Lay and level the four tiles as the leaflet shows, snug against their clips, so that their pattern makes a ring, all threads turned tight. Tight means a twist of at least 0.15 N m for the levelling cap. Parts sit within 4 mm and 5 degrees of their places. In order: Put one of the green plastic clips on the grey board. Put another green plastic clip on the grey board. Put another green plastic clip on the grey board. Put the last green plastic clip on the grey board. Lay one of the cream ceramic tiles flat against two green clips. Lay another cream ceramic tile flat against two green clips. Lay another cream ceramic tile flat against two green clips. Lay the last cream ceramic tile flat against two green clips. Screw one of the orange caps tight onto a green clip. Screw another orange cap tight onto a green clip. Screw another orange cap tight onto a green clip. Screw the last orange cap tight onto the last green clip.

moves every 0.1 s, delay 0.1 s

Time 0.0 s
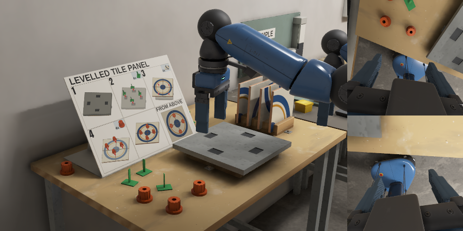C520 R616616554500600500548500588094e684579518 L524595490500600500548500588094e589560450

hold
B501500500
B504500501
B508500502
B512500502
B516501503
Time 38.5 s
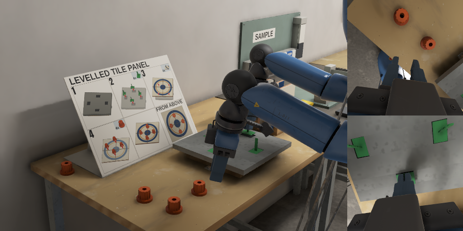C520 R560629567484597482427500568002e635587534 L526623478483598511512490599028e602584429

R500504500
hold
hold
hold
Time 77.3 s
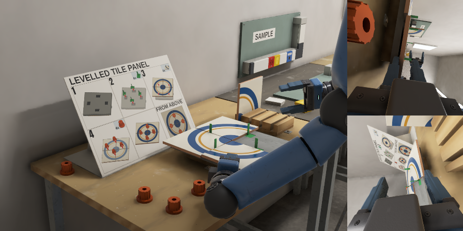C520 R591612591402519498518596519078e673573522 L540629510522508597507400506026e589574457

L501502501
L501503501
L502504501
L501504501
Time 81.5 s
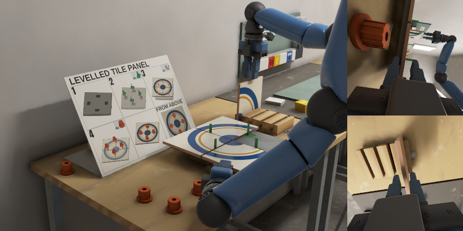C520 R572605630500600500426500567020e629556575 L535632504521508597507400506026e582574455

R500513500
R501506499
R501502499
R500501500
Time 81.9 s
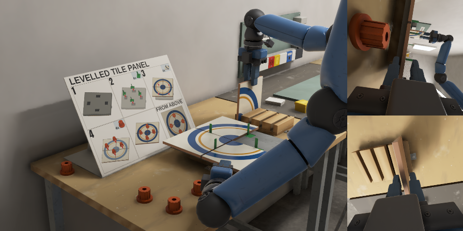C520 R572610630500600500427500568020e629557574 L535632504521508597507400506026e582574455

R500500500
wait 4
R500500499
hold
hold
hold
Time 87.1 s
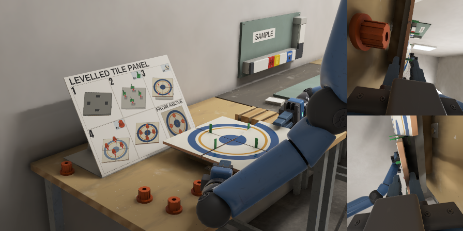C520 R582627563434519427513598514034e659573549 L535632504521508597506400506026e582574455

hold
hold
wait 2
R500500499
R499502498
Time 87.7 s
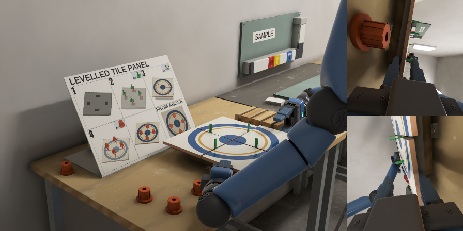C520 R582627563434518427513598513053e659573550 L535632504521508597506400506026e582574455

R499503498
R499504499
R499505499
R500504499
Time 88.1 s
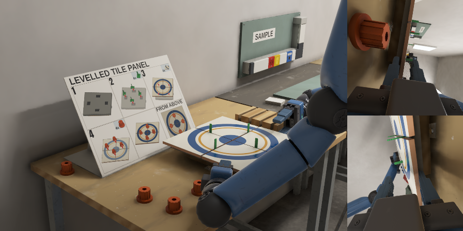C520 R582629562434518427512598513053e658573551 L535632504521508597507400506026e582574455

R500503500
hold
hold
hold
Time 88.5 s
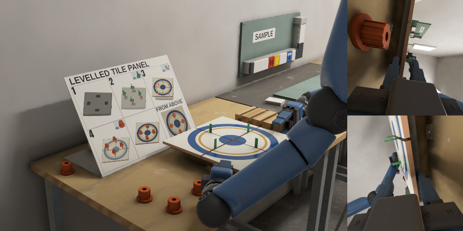C520 R582630562434518427513598513053e658573551 L535632504521508597507400506026e582574455

R503499502 L499500499494503495503
R506499506 L498500499487506489505
R510498510 L497501499480508484500
R512498513 L496502498473508479504
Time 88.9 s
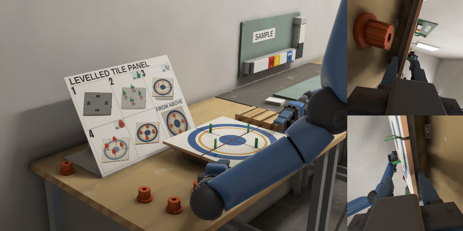C520 R584629565434518427513598513053e658573552 L535632504531521593493403524031e582574456

R510498511 L494502497468506479500
R506498508 L494501496465503480503
R503499504 L493501496464498483500
L492501495463494487504
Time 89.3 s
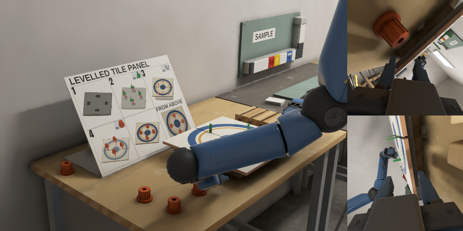C520 R587629568434518427513598513053e658573554 L532633503546553571469435569037e580573458

L492501495463490490500
L491501495463486493503
L490500495464482498500
L488499495466479502503
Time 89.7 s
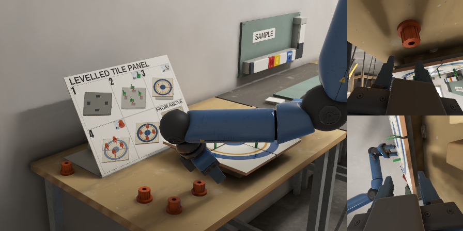C520 R587629568434518427513598513053e658573554 L527633500541581541448484584044e581573460

L488499495469476505500
L487499495471473509503
L486498495475471513500
L486498496479470516500
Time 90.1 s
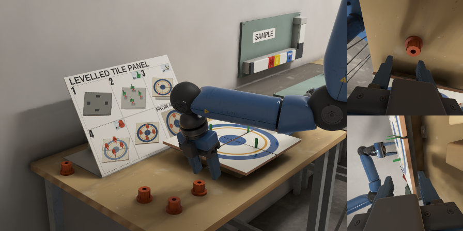C520 R587629568434518427513598513053e658573554 L522632498518598513418507557050e585574461

L489498497485475514500
L493498498491483510500
L496498499496491506500
L499500499
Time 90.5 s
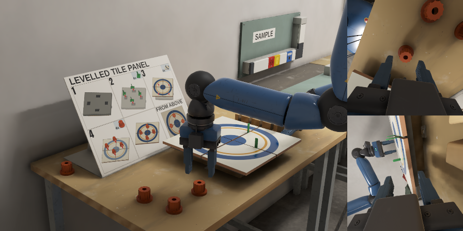C520 R588629568434518427513598513053e658573554 L518632497500600499405500532050e589574460

hold
hold
L500507500
L501515500500500499494
L501522500
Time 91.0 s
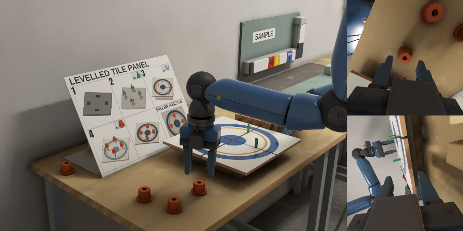C520 R587629568434518427513598513053e658573554 L518634497500600499405500532050e589574460

L500526501
L500520501
L500510500
L500503500501501501500
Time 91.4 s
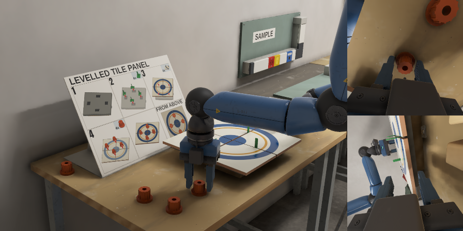C520 R587629568434518427513598513053e658573554 L518643497501600499405501532044e588574461

hold
L500499500500500500500
hold
L500500500
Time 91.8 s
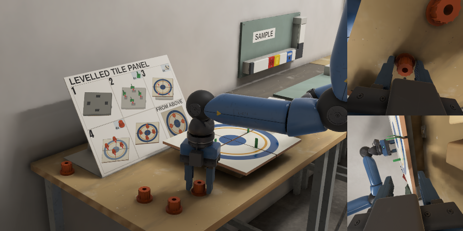C520 R588629568434518427513598513053e658573554 L518644497500600500405500532044e588574461

hold
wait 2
L500500499500500500460
L500500500500500500460
L500500500500500500460
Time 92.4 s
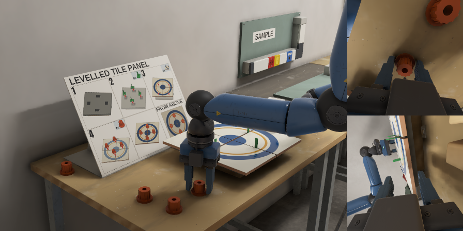C520 R588629568434518427513598513053e658573554 L518644497500600500405500532044e588574461

hold
hold
L500499500500500500469
hold
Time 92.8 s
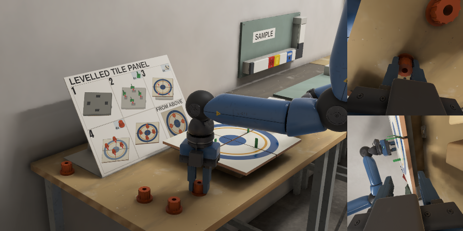C520 R587629568434518427513598513053e658573554 L518644497500600500405500532027e588574461

hold
L501495502
L501487504500499500500
L503475513500496500500
L505463526500493500500
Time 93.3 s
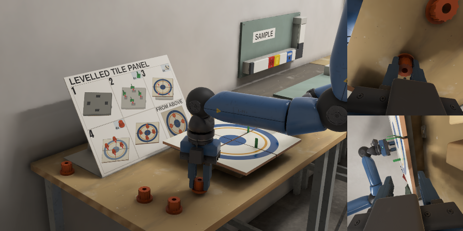C520 R587629568434518427513598513053e658573554 L518640499500600500405500531027e588574461

L508459538500490500500
L510464546500487499500
L511472552500486499500
L511477557500485500500
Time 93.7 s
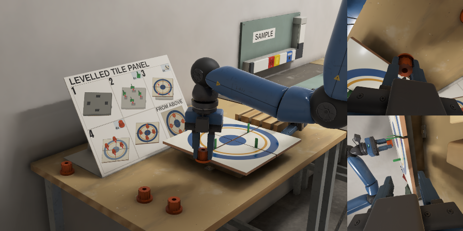C520 R588629568434518427513598513053e658573554 L522623516500600499401500514027e583573468

L512481559501484500500
L512482559501484500500
L512489558500484499500
L512501557501485499500
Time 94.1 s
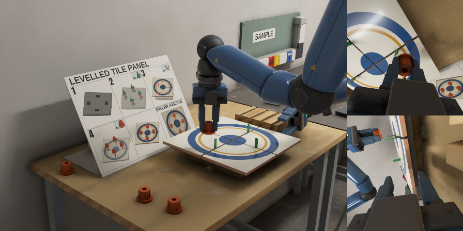C520 R587629568434518427513598513053e658573554 L527615543500600499400500490027e575569483

L511509549501487500500
L508512536501490500500
L504510521501494500500
L501505507
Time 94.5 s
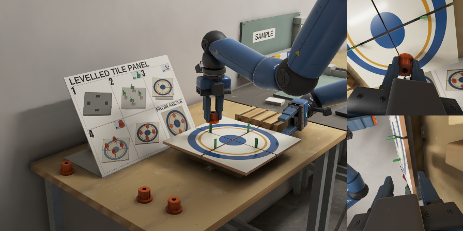C520 R587629568434518427513598513053e658573554 L532619562501600500404500473027e573564494

L500501500
hold
hold
L498501503
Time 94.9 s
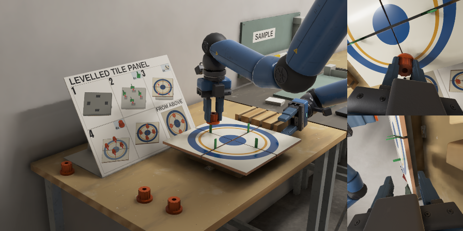C520 R587629568434518427513598513053e658573554 L532620563501600500404501472027e573564494

L497502507
L497504508
L498507507500500501500
L499507504
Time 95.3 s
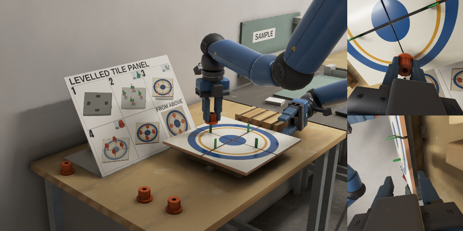C520 R587629568434518427513598513053e658573554 L531621566500600500404500472027e571562497

L500506500
hold
L500501499
L500500500
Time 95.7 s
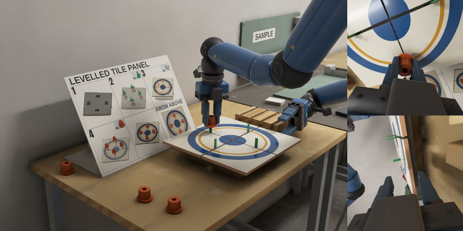C520 R587629568434518427513598513053e658573554 L530623566500600500404500472027e571562497

hold
hold
L500502500
L500505500
L500506500
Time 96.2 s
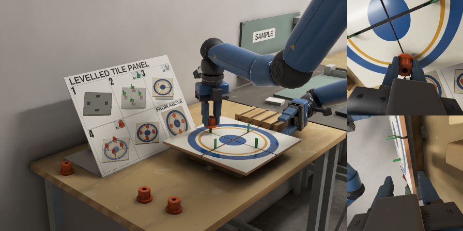C520 R587629568434518427513598513053e658573554 L530625566500600500404500472027e571562497

L500505500500504500500
L500503500500525500500
L500501500500547500500
L500501500500556500500
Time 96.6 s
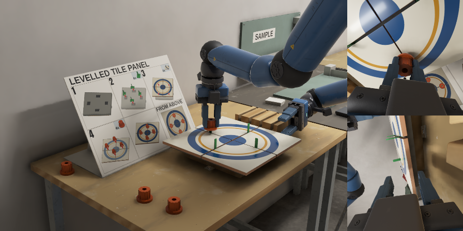C520 R588629568434518427513598513053e658573554 L530626566500600500400500509027e571561498

L500501500500558500500
L500501500500559500500
L500501500500558500500
L500501500500558500500
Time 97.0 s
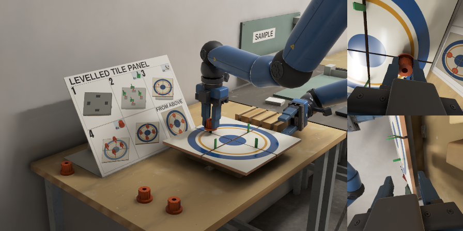C520 R588629568434518427513598513053e658573554 L530626566500600500444500583027e571562498

L500501500500558500500
L500501500500559500500
L500501500500559500500
L500501500500559500500
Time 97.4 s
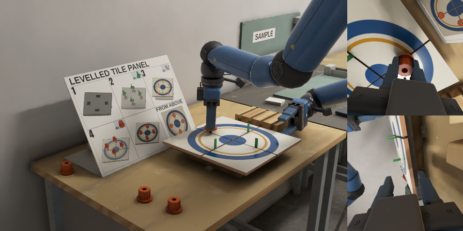C520 R588629568434518427513598513053e658573554 L530626566500600500530500595027e571562498

L500501500500558500500
L500501500500558500500
L500501500500559500500
L500501500500559500500
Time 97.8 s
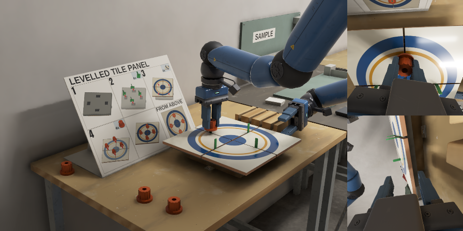C520 R588629568434518427513598513053e658573554 L531626566500600500593500536027e571562497

L500501500500558500500
L500501500500558500500
L500501500500559500500
L500501500500558500500
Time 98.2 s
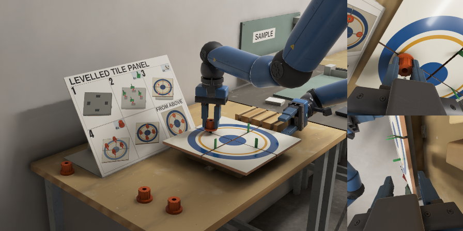C520 R588629568434518427513598513053e658573554 L531627566500600500586500449027e571561498

L500501500500558500500
L500501500500559500500
L500501500500559500500
L500501500500558500500
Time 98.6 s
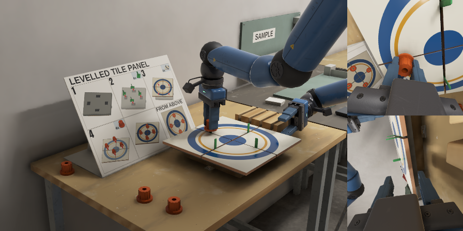C520 R588629568434518427513598513053e658573554 L531627566500600500514500401027e571561498

L500501500500558500500
L500501500500559500500
L500501500501554500500
L500501500501533500500
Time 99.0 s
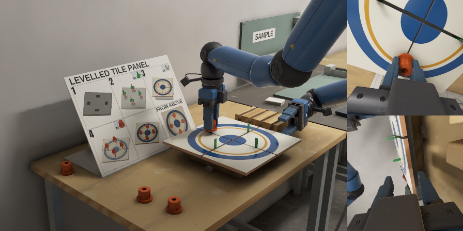C520 R588629568434518427513598513053e658573554 L531627566500600500434500425027e571561498

L500501500500512500500
hold
hold
L500501500500500500517
L500501500500497500500
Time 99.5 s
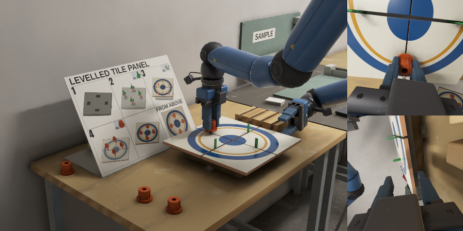C520 R588629568434518427513598513053e658573554 L531627566500600500426500433027e571561498

L500500500500476500500
L500499500500453500500
L500498500500443500500
L500497500500442500500
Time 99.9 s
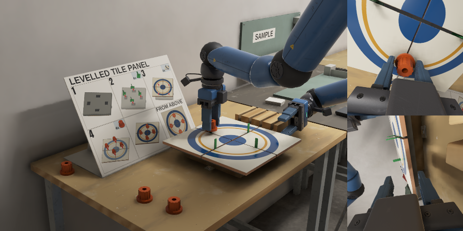C520 R587629568434518427513598513053e658573554 L531627566500600500465500406044e571561498

L500497500500442500500
L500498499500442500500
L500499499500441500500
L500499500500441500500
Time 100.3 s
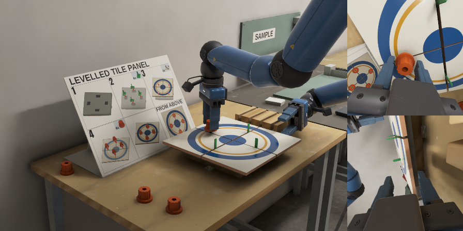C520 R587629568434518427513598513053e658573554 L531626566500600500551500414044e571562497

L500499500500442500500
L500500500500442500500
L500500500500442500500
L500500500500442500500
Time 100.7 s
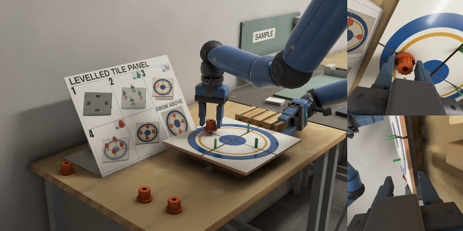C520 R587629568434518427513598513053e658573554 L530626566500600500599500486044e571562497

L500499500500441500500
L500499500500442500500
L500500500500442500500
L501500500500442500500
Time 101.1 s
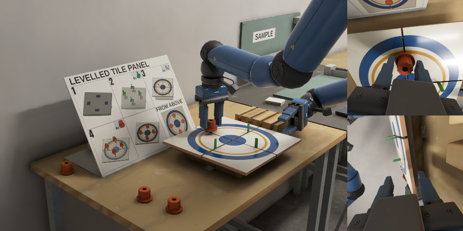C520 R587629568434518427513598513053e658573554 L530626566500600500573500568044e571562497

L501500500500441500500
L500500500500442500500
L500500500500442500500
L500499499500441500500
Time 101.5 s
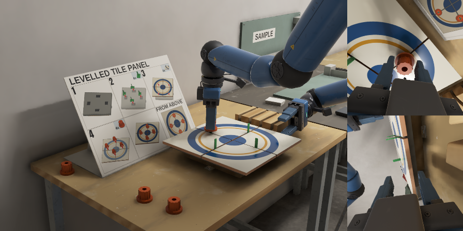C520 R587629568434518427513598513053e658573554 L531626566500600500492500600044e571561498

L500499499501442500500
L500500500501442500500
L500500500500442500500
L500500500500442500460
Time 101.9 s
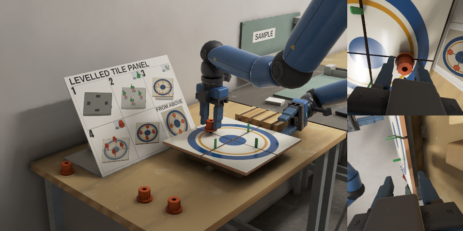C520 R587629568434518427513598513053e658573554 L531626566500600500417500556044e571562498

L500500500500442500460
L500500500500446500460
L500499500500466500500
L500499500500488500500
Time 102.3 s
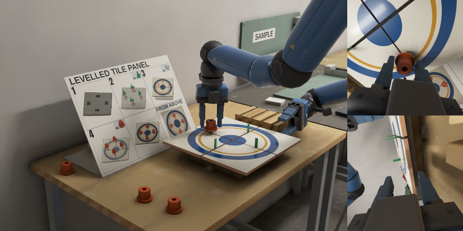C520 R587629568434518427513598513053e658573554 L530626566500600500402500479039e571562498

L500500500500498500468
hold
hold
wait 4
L500500499500525500500
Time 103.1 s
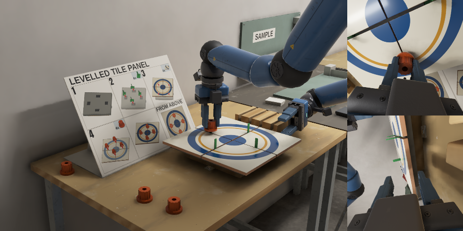C520 R587629568434518427513598513053e658573554 L530626566500600500403500474028e571561498

L500500499500550500500
L500500500500557500500
L500500500500558500500
L500500500500558500500
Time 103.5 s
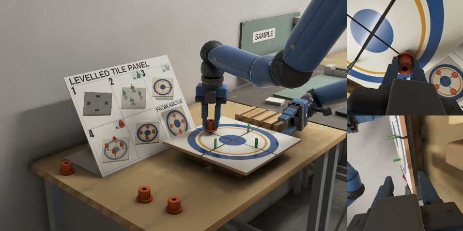C520 R588629568434518427513598513053e658573554 L531626566500600500410500543028e571562498

L500500500500558500500
L500500500500559500500
L500500500500558500500
L500500500500558500500
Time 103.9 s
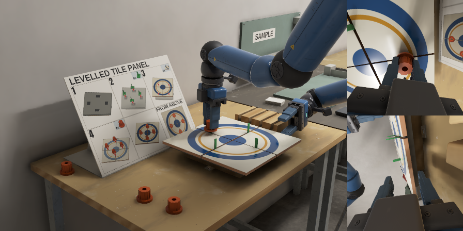C520 R587629568434518427513598513053e658573554 L531626566500600500477500597028e571562498

L500500500500559500500
L499500500500559500500
L499500500500558500500
L500500500500558500500
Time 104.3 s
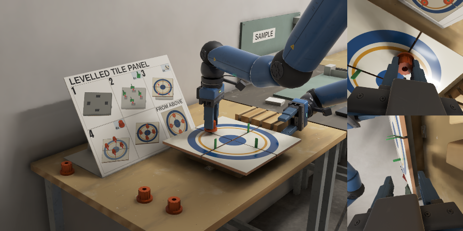C520 R588629568434518427513598513053e658573554 L531626566500600500562500579028e571561498

L500500500500558501500
L500500500500558501500
L500500500500559500500
L499500500500558500500
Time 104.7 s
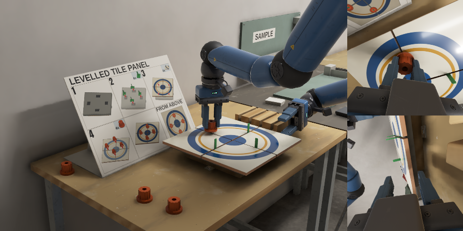C520 R587629568434518427513598513053e658573554 L531626566500600500600500502028e571562498

L500500500500558500500
L500500500500558500500
L500500500500558500500
L500500500501559500500
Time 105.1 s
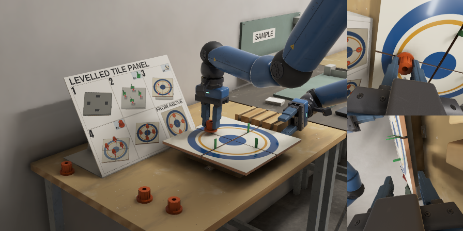C520 R587629568434518427513598513053e658573554 L531626566500600500564500423028e571561498

L500500500501559500500
L500500500500558500500
L500500500500558500500
L500500500500559500500
